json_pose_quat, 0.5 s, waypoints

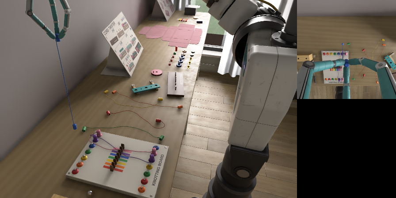R 597 -5 409, 0 -1 -100, -43 -90 1, 8, tips 0 -11 199, 9 6 199, -9 5 199. Base. Camera 114 502 645, 28 -76 -59, -93 -36 1
{"arm": {"position": [0.597, -0.005, 0.409], "rotation": [0.004, 0.975, -0.222, 0.002], "gripper": 0.008, "thumb": [0.000, -0.011, 0.199], "index": [0.009, 0.006, 0.199], "middle": [-0.009, 0.005, 0.199]}, "base": [0.000, 0.000, 0.000]}

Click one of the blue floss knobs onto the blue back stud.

{"arm": {"position": [0.598, 0.036, 0.346], "rotation": [0.002, 0.975, -0.222, 0.002], "gripper": 0.000, "thumb": [0.000, -0.001, 0.195], "index": [-0.006, -0.003, 0.193], "middle": [0.004, -0.002, 0.194]}}
